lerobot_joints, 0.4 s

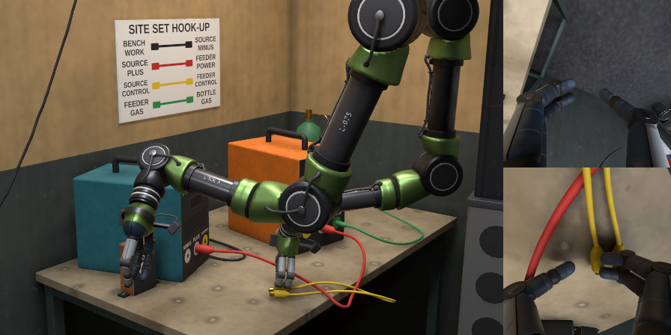R joints -33 -7 89 -37 -77 -79, 417 -64 15, 11 15 -98, -54 84 7, 31, tips 0 -24 130, 12 25 127, -12 23 129. L joints 4 15 88 -50 -103 -88, 543 364 173, 5 17 -98, -28 95 15, 35, tips 0 26 145, 12 -25 146, -12 -26 147. Torso joints 755. Base. Camera -266 1376 712, 46 -86 -24, -88 -47 0
{"right_j1.pos": -33.5, "right_j2.pos": -6.7, "right_j3.pos": 89.3, "right_j4.pos": -37.4, "right_j5.pos": -76.6, "right_j6.pos": -78.6, "right_grip.pos": 25, "right_thumb_x.pos": 0.0, "right_thumb_y.pos": -24.5, "right_thumb_z.pos": 129.8, "right_index_x.pos": 11.5, "right_index_y.pos": 24.6, "right_index_z.pos": 127.0, "right_middle_x.pos": -11.5, "right_middle_y.pos": 22.5, "right_middle_z.pos": 128.8, "left_j1.pos": 4.4, "left_j2.pos": 14.7, "left_j3.pos": 88.0, "left_j4.pos": -50.2, "left_j5.pos": -103.1, "left_j6.pos": -88.2, "left_grip.pos": 27, "left_thumb_x.pos": 0.0, "left_thumb_y.pos": 26.3, "left_thumb_z.pos": 145.1, "left_index_x.pos": 11.5, "left_index_y.pos": -25.2, "left_index_z.pos": 146.5, "left_middle_x.pos": -11.5, "left_middle_y.pos": -25.5, "left_middle_z.pos": 146.5, "t1.pos": 754.8, "forward.pos": 0.0, "left.pos": 0.0, "turn_left.pos": 0.0}

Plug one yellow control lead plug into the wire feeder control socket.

{"right_j1.pos": -32.9, "right_j2.pos": -6.3, "right_j3.pos": 87.2, "right_j4.pos": -38.2, "right_j5.pos": -75.2, "right_j6.pos": -78.0, "right_grip.pos": 24, "right_thumb_x.pos": 0.0, "right_thumb_y.pos": -24.5, "right_thumb_z.pos": 129.7, "right_index_x.pos": 11.5, "right_index_y.pos": 21.2, "right_index_z.pos": 133.0, "right_middle_x.pos": -11.5, "right_middle_y.pos": 23.5, "right_middle_z.pos": 132.0, "left_j1.pos": 4.4, "left_j2.pos": 14.8, "left_j3.pos": 88.0, "left_j4.pos": -50.3, "left_j5.pos": -103.2, "left_j6.pos": -88.3, "left_grip.pos": 27, "left_thumb_x.pos": 0.0, "left_thumb_y.pos": 26.3, "left_thumb_z.pos": 145.1, "left_index_x.pos": 11.5, "left_index_y.pos": -25.1, "left_index_z.pos": 146.5, "left_middle_x.pos": -11.5, "left_middle_y.pos": -24.8, "left_middle_z.pos": 146.8, "t1.pos": 753.7, "forward.pos": 0.1, "left.pos": 0.0, "turn_left.pos": 0.0}
